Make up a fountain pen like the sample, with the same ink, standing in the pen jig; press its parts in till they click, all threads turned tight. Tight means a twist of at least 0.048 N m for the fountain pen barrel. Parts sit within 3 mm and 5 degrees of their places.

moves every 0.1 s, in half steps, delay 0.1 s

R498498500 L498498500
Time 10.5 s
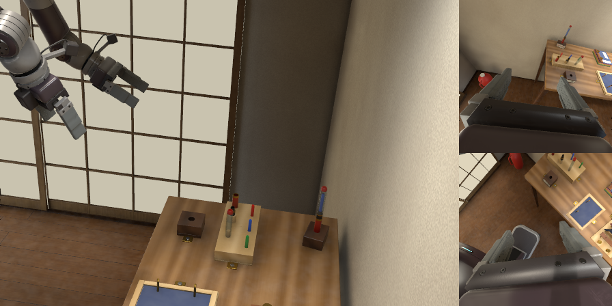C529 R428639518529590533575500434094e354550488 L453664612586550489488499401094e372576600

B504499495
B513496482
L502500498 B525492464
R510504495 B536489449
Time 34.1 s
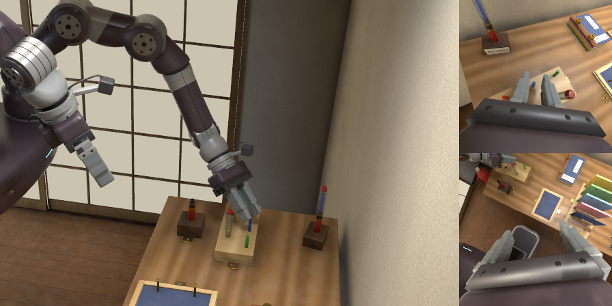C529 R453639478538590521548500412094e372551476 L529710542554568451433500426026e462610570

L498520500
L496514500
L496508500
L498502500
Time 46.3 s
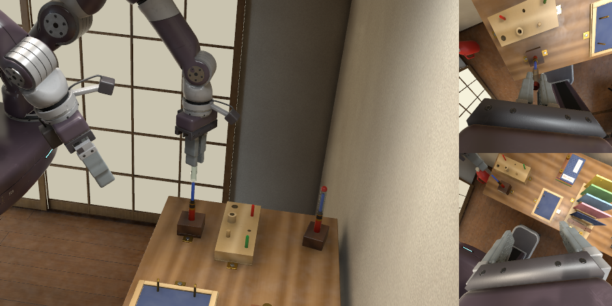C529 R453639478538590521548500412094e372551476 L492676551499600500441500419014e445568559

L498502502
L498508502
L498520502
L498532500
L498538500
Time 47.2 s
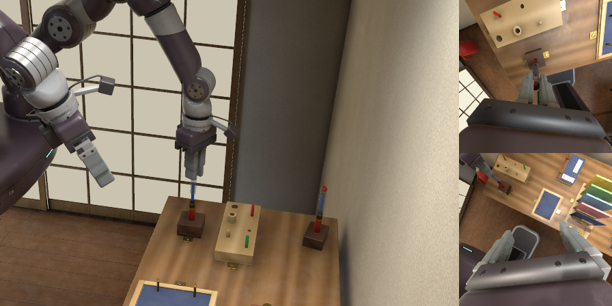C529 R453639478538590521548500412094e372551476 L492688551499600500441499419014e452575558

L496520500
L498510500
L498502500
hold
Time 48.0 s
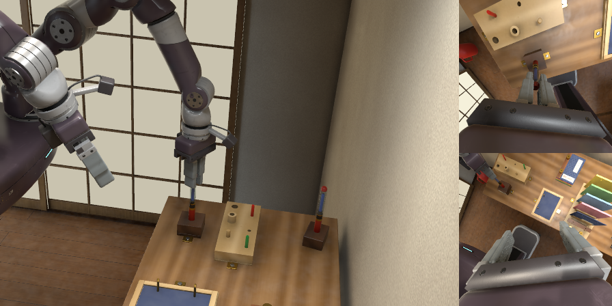C529 R453639478538590521548500412094e372551476 L492691551499600500425500434014e453576558

L498502502500624500500
L498502502500624500500
L498502502500624500500
L500502502500624500500
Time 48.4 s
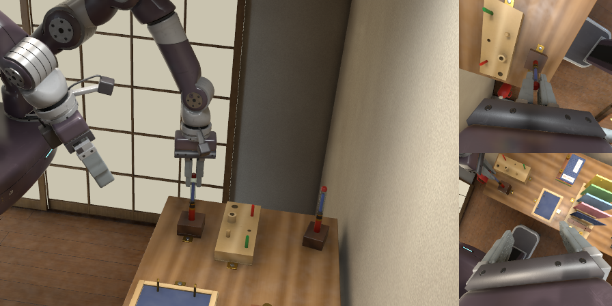C529 R453639478538590521548500412094e372551476 L492691551499600500401499515014e453576558

L500502502500624500500
L500502502500624500500
L498502502500624500500
L498502500500624500500
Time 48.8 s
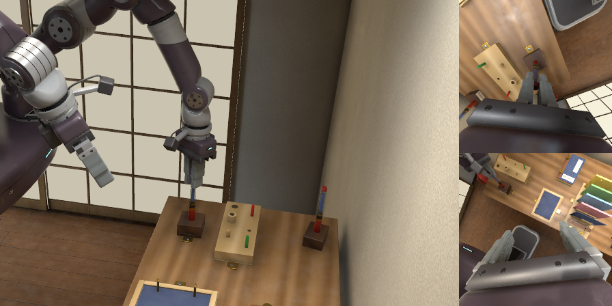C529 R453639478538590521548500412094e372551476 L492691551499600500449500586014e453577558

L500502500500624500500
L500502502500624500500
L498502502500626498500
L498502500500624498500
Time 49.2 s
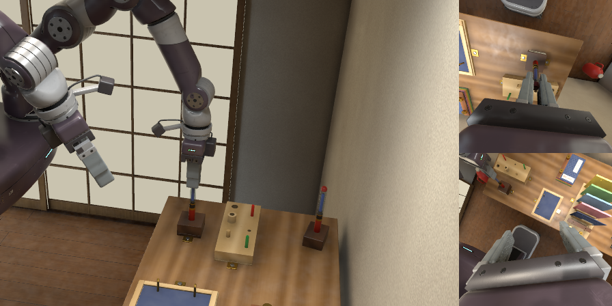C529 R453639478538590521548500412094e372551476 L492692551499600500534500594014e453577558

L500502500500624500500
L500502500500624500500
L500502500500624500500
L498502500500624498500
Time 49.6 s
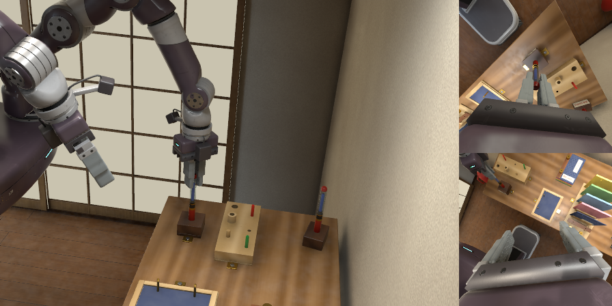C529 R453639478538590521548500412094e372551476 L492692551499600500594501533014e453577558

L498502500500624498500
L500502500500626500500
L500502500500624500500
L498502500500624500500
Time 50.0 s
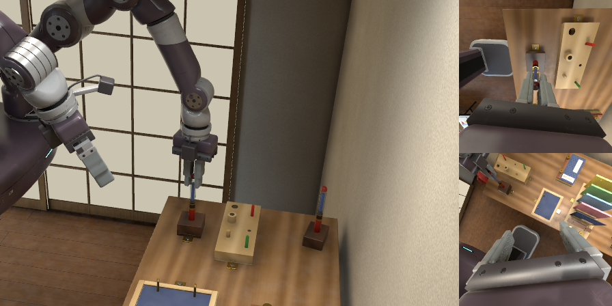C529 R453639478538590521548500412094e372551476 L492692551499600501585501448014e453577558

L498502502498622500500
L498502502498610500500
L498502500500592500500
L498502500500556500500
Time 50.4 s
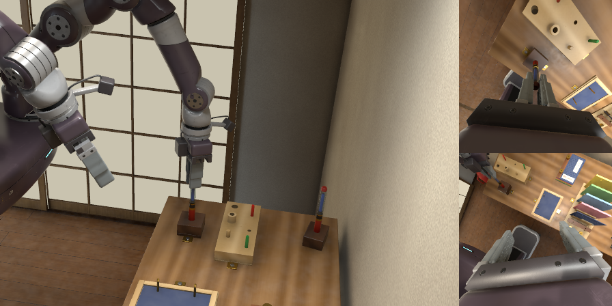C529 R453639478538590521548500412094e372551476 L492692551499600500521500402014e453577558

L498500500500522500500
hold
hold
L498500500500500500510
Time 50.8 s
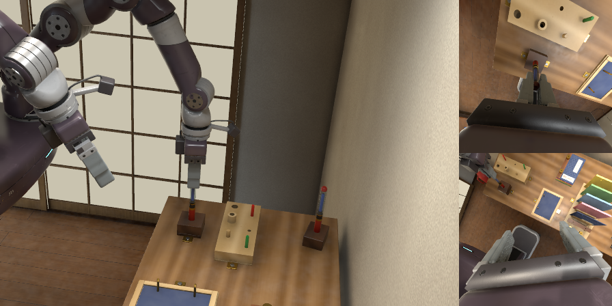C529 R453639478538590521548500412094e372551476 L492692551499600500505500400014e453577558

L498500500500500500508
hold
hold
L498498502500476500500
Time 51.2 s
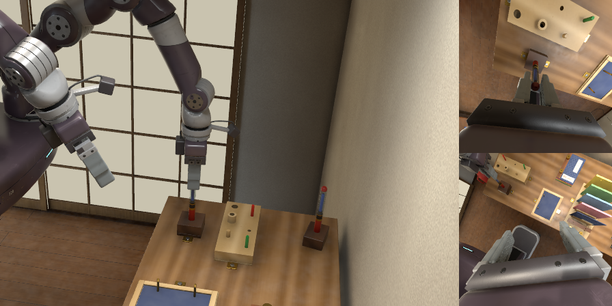C529 R453639478538590521548500412094e372551476 L492692551499600500505500400022e453577558

L498498502500432500500
L498498500500398500500
L498498500500386500500
L498498500500384500500
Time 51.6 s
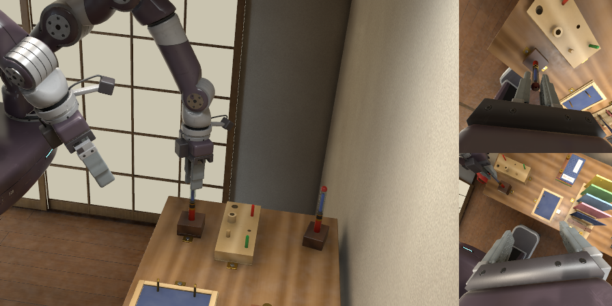C529 R453639478538590521548500412094e372551476 L492692551499600500562501422022e453577558

L498498500502384500500
L498498500502386500500
L498500500500386500500
L498500500500384500500
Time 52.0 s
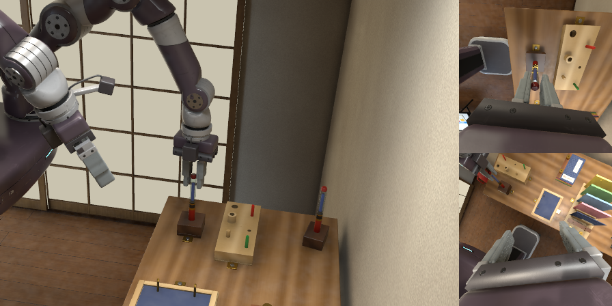C529 R453639478538590521548500412094e372551476 L492692551499600500600501493022e453577558

L498498500500384500500
L498498500500384500500
L498498500500384500500
L498498500500384500500
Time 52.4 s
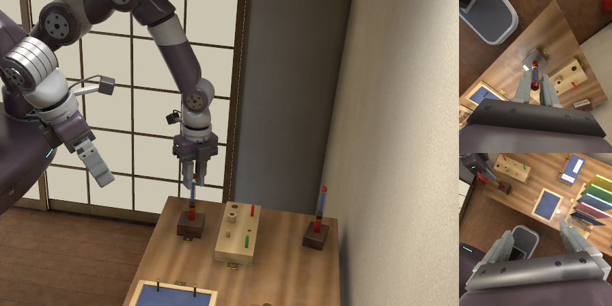C529 R453639478538590521548500412094e372551476 L492692551499600500572501569022e453577558

L498498500500384500500
L498498500500386500500
L498498500500386500500
L498498500500386500500
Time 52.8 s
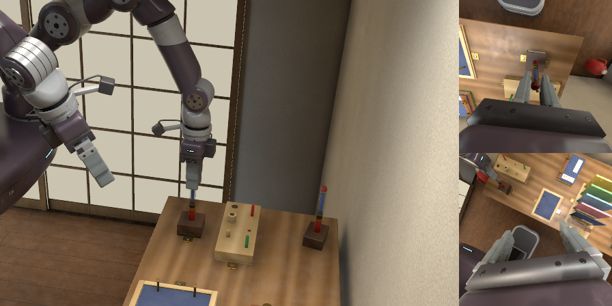C529 R453639478538590521548500412094e372551476 L492692551499600500498500600022e453577558

L498498500500384500500
L498498500500384500500
L498498500500384500500
L498498500500384500500
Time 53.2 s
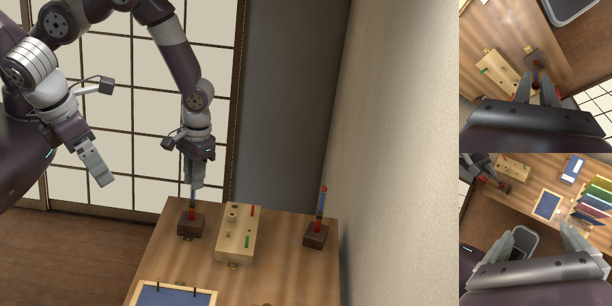C529 R453639478538590521548500412094e372551476 L492692551499600500425499566022e453577558

L498498500500384500500
L498498500500392500500
L498498500500406500500
L498500500500434500500
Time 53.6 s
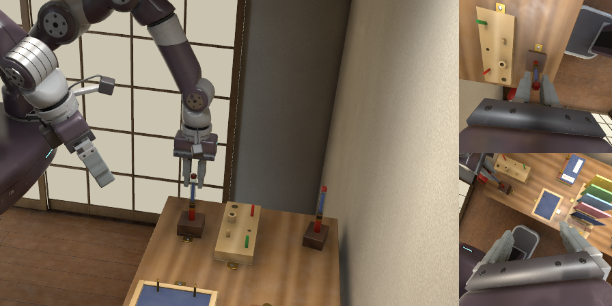C529 R453639478538590521548500412094e372551476 L492692551499600500400499495022e453578558

L498500500500468500500
hold
hold
L498498500500500500489
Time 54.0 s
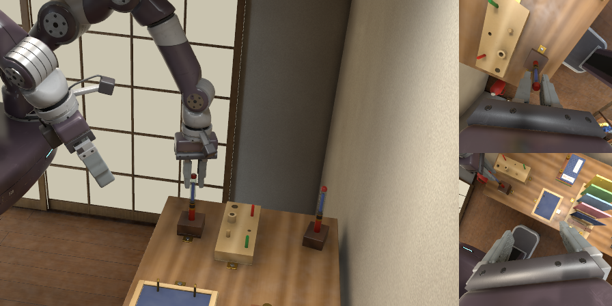C529 R453639478538590521548500412094e372551476 L492692551499600500402499481022e453578558

hold
hold
hold
L498498500500508500500
L498498500500546500500
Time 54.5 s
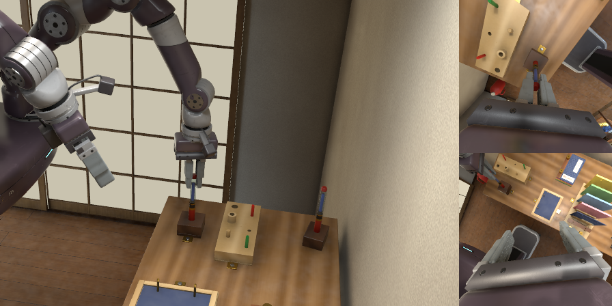C529 R453639478538590521548500412094e372551476 L492692551499600500402499481014e453578558

L498498502500588500500
L498498502500612500500
L498498500500616500500
L498498500500616500500
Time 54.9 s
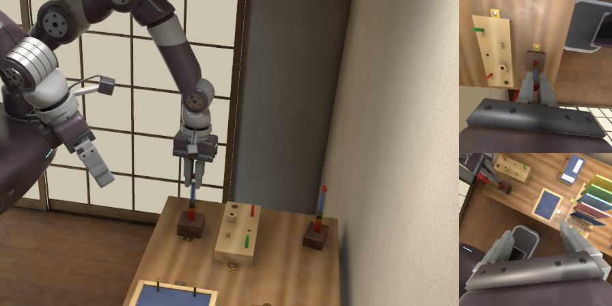C529 R453639478538590521548500412094e372551476 L492692551499600500414499552014e453578558

L498498502500614500500
L498498502500614500500
L498498500500616500500
L498498500500616500500
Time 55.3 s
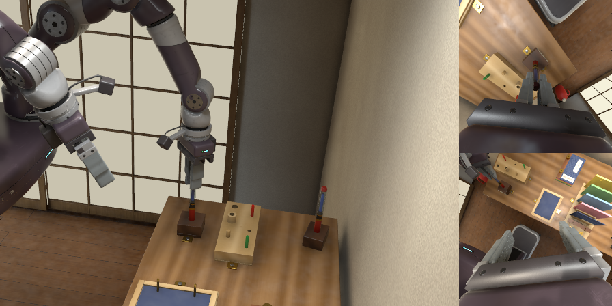C529 R453639478538590521548500412094e372551476 L492692551499600500470500595014e453578558

L498498500500616500500
L498498500500616500500
L498498500500616500500
Re500502500 L498498502500616500500e506496500
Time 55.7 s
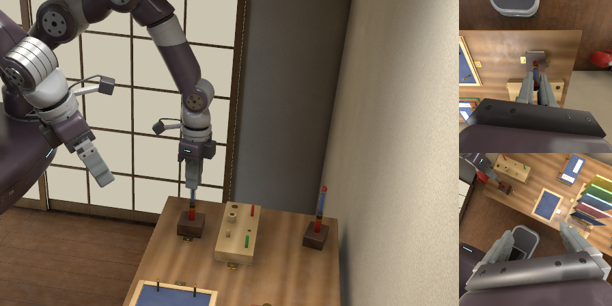C529 R453639478538590521548500412094e372551476 L492692551499600500559500581014e453578558

L498498502500616500500
L498498500500614500500
L498498500500616500500
L498498500500616498500
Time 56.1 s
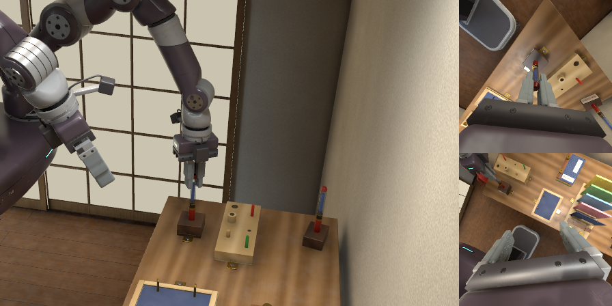C529 R453639478538590521548500412094e372551476 L492692551499600500598501521014e453578558

L498498500500616498500
L498498500500616500500
L500498500500616500500
L498498502500614500500
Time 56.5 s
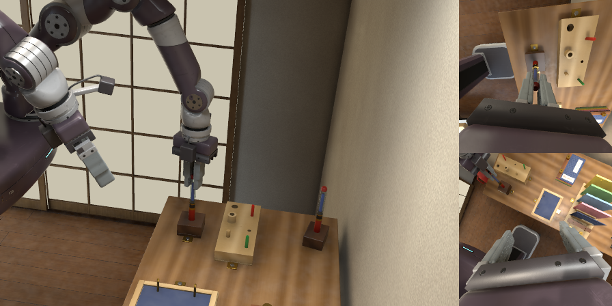C529 R453639478538590521548500412094e372551476 L492692551499600500581501442014e453578558

L498498502500612498500
L498498500500602498500
L500498500500584500500
L500496500500550500500
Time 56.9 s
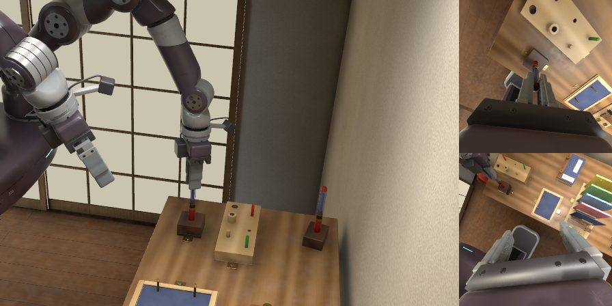C529 R453639478538590521548500412094e372551476 L492693551499600500519500402014e453578558

hold
hold
hold
L498496500500500500508
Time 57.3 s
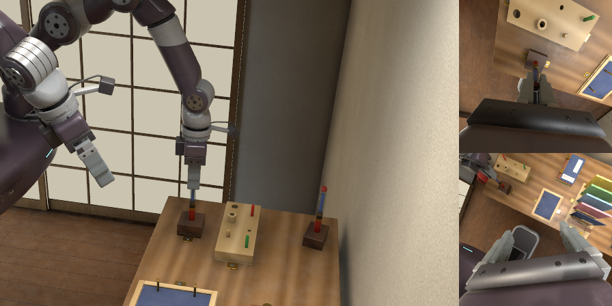C529 R453639478538590521548500412094e372551476 L492693551499600500504500400014e453578558

hold
hold
hold
L498500502500476498500
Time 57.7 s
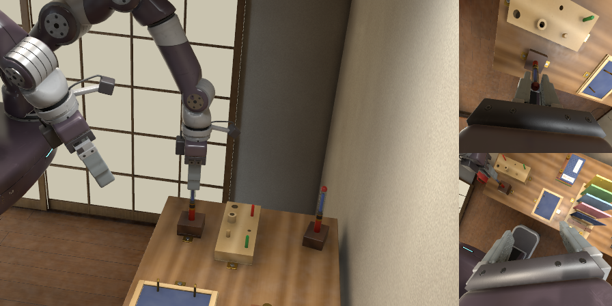C529 R453639478538590521548500412094e372551476 L492692551499600500504500400022e453578558

L498500502500432498500
L498498500500398500500
L498498500500386500500
L498498500500384500500
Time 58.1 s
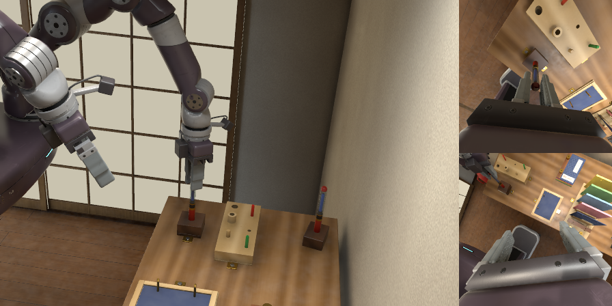C529 R453639478538590521548500412094e372551476 L492692551500600500561500421022e453578558

L498498500500384500500
L498498500500384500500
L496498500500384502500
L496498500500384502500
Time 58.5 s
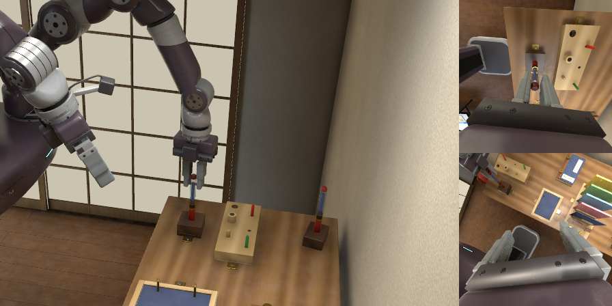C529 R453639478538590521548500412094e372551476 L492692551499600500600501493022e453578558

L498500500500384500500
L500500500502384500500
L498498500500386500500
L498498500500384500500
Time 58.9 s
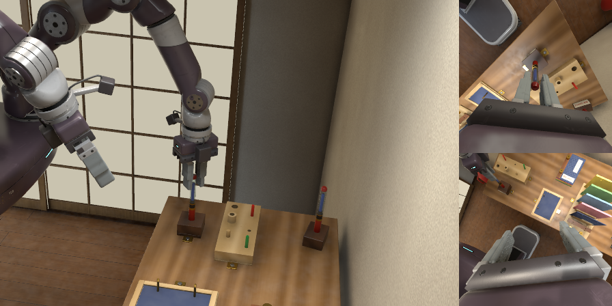C529 R453639478538590521548500412094e372551476 L492692551499600500573500569022e453578558

L498498500500384500500
L498498500500384500500
L498498500500386500500
L498498500500384500500
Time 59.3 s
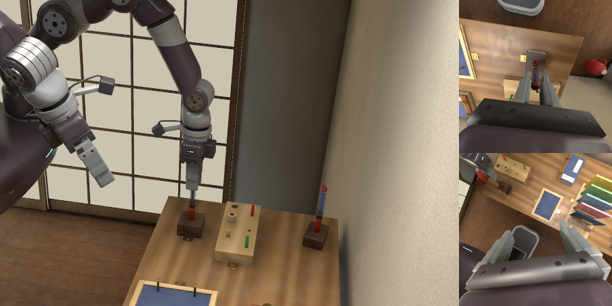C529 R453639478538590521548500412094e372551476 L492692551499600500498500600022e453578558

L498498500500384500500
L498498500500384500500
L498498500500384500500
L498498500500386500500
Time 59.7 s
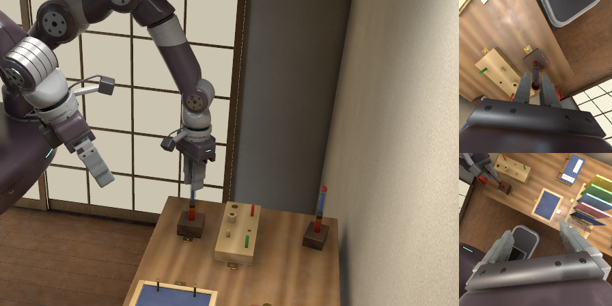C529 R453639478538590521548500412094e372551476 L492692551499600500425499566022e453578558

L498498500500386500500
L498498500500392500500
L498498500502404500500
Re500502500 L498498500502432500500e506494498
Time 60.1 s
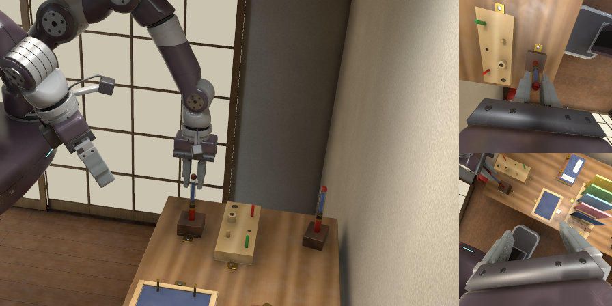C529 R453639478538590521548500412094e372551476 L492692551499600500400499495022e453578558

L498498500500468498500
hold
L498498502500500500500
L498498500
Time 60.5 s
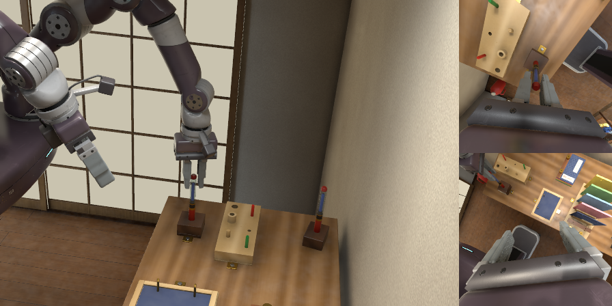C529 R453639478538590521548500412094e372551476 L492692551499600500402499481022e453577558

L498498500500500500500
L498498500500500500489
hold
hold
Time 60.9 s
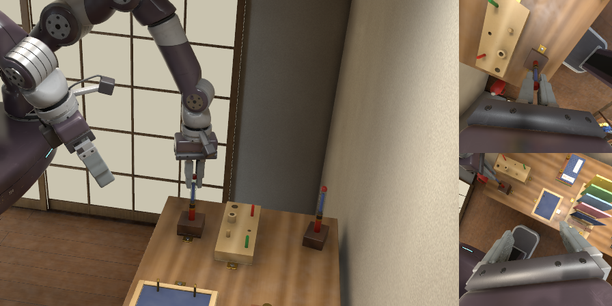C529 R453639478538590521548500412094e372551476 L492692551499600500402499481014e453577558

hold
L498498500500524500500
L498498500500568500500
L498498500500602500500
L498498500500614500500
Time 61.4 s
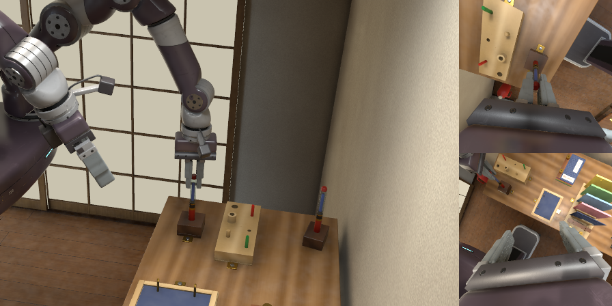C529 R453639478538590521548500412094e372551476 L492692551499600500401499512014e453577558

L498498500500616500500
L498498502500616500500
L498498502500616500500
L498498500500614500500
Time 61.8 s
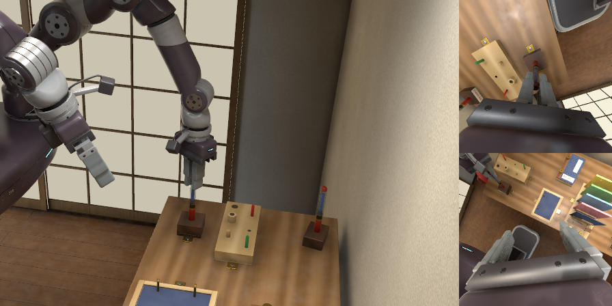C529 R453639478538590521548500412094e372551476 L492692551499600500442500581014e453577558

L498498500500616500500
L498498500500616500500
L498498502500616500500
L498498502500616500500
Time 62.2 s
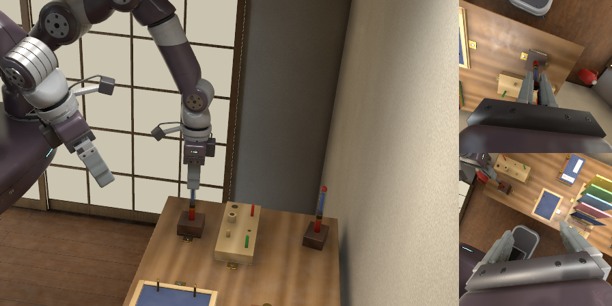C529 R453639478538590521548500412094e372551476 L492692551499600500521500598014e453578558

L498498500500616500500
L498498500502616498500
L498498500500614498500
L498498502500614500500
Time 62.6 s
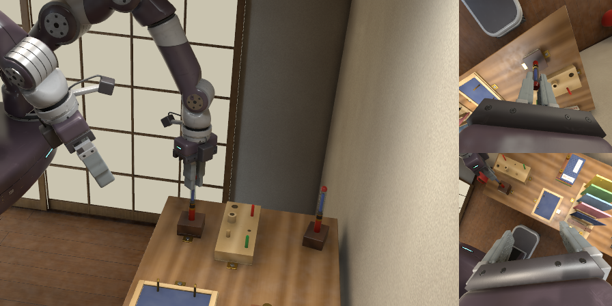C529 R453639478538590521548500412094e372551476 L492693551499600500586500550014e453578558

L500498502500616500500
L498498500500616498500
L498498500500616498500
L498498500500616498500
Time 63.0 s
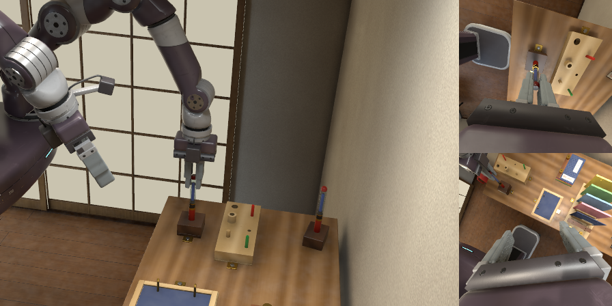C529 R453639478538590521548500412094e372551476 L492693551499600500595501470014e453578558

L500498502500616500500
L500498500500614500500
L500498500500606498500
L498498500500596498500
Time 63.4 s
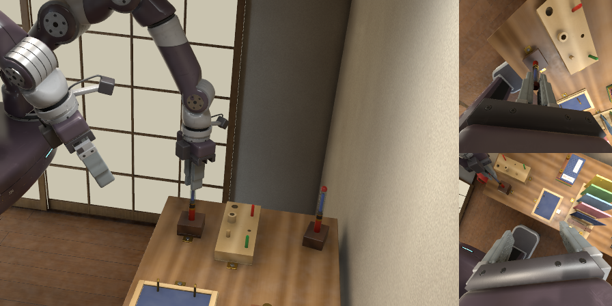C529 R453639478538590521548500412094e372551476 L492693551499600500543501410014e453578558

L498498502500568500500
L500498500500534500500
hold
hold
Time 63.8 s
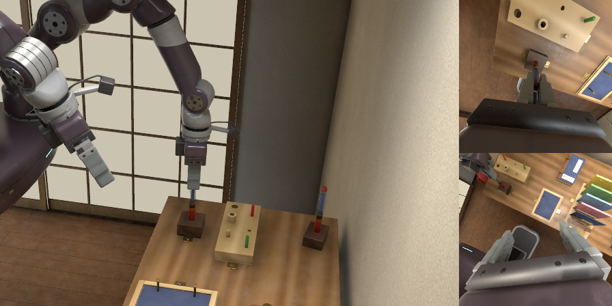C529 R453639478538590521548500412094e372551476 L492693551499600501504501400014e453578558

L498498502500498498510
L498498502500498498508
L498498500500500500500
hold
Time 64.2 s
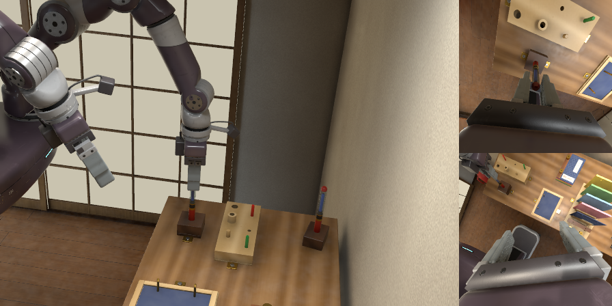C529 R453639478538590521548500412094e372551476 L492693551500600500505500400022e453578558

L498498500500492500500
L498498500500454500500
L498498500500412500500
L498498500500390500500
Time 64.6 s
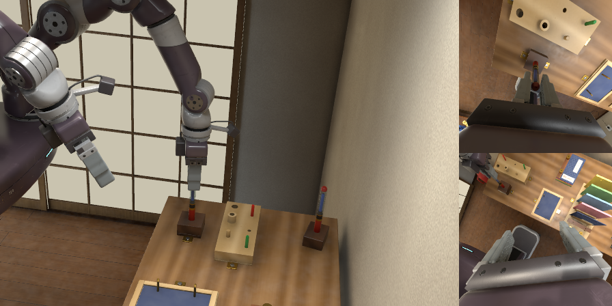C529 R453639478538590521548500412094e372551476 L492693551499600500526501403022e453578558

L498498500500386500500
L498498500500384500500
L498498500500384500500
L498498500500384500500
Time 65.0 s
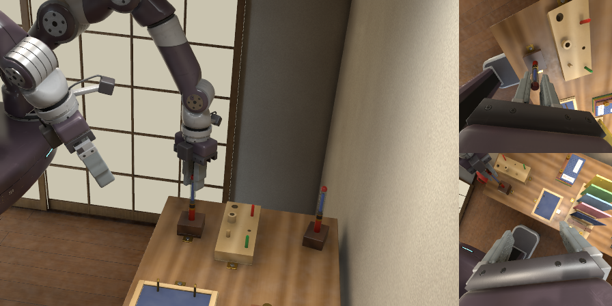C529 R453639478538590521548500412094e372551476 L492693551499600500588501453022e453578558

L498498500502384500500
L498498502502384500500
L498500500500384500500
L498500500500386500500
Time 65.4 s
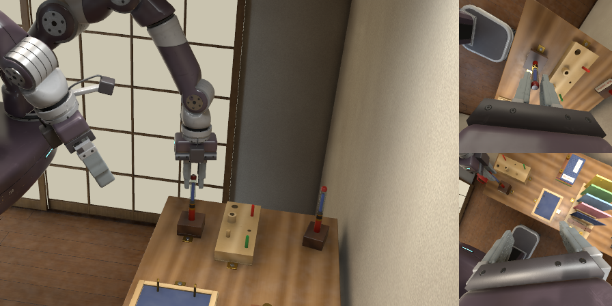C529 R453639478538590521548500412094e372551476 L492693551499600501594500534022e453578558

L498498500500386500500
L498498500500384500500
Re500502500 L498498500500384500500e506496500
L498498500500384500500
